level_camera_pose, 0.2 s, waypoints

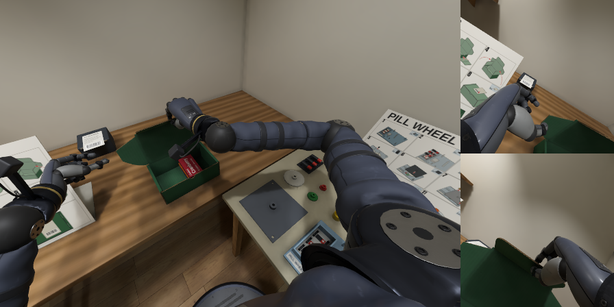R -183 297 445, -53 65 54, -45 -76 47, 0, tips 15 40 123, 16 56 126, 6 45 62, -10 43 56, -22 41 51. L -376 343 320, 41 37 84, 90 0 -44, 24, tips 15 -20 124, 15 -73 126, 6 -44 74, -10 -40 66, -22 -39 60. Base. Head -28 45. Camera 552, 0 71 71, 100 0 0
R454574361447565554455424547000t500500500i500500500m500500500r500500500l500500500 L406586330541537584590500456024t500500500i500500500m500500500r500500500l500500500 B500500500 E500500

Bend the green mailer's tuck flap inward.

R453572363453574548449433553002t500494500i499505499m500499501r500499501 L406586330541537583590500456022t500498500i500502500m499500500r501500500l501500499
